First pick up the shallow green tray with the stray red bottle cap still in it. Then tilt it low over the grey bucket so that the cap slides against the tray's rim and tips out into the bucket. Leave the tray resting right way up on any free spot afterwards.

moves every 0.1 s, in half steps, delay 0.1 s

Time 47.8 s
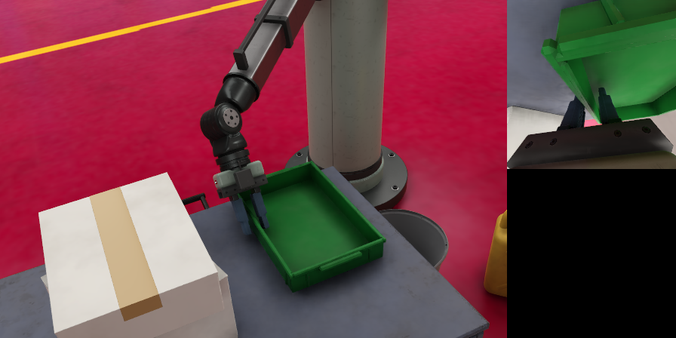C536 R481684449524580445592500539032e478631503

R499462504500500500520
R494432515
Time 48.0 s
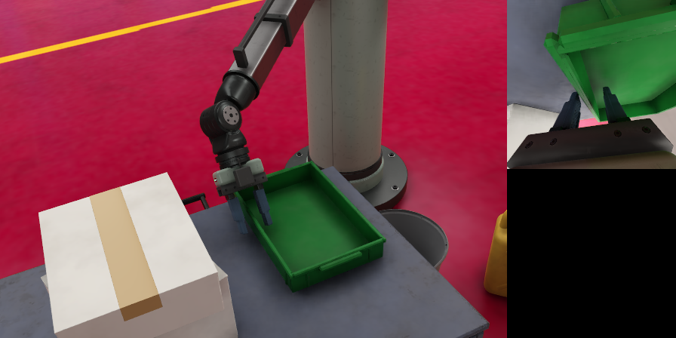C536 R481681450524580445592500539047e478629503

R489410528500500500524
R480406545
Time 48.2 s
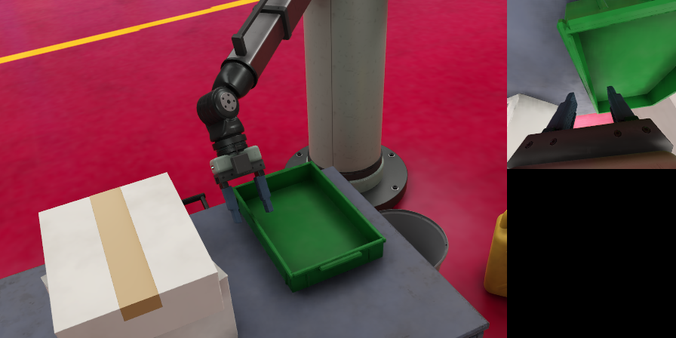C536 R480673452524580445592500539061e477623504

R478412552500500500529
R482438545
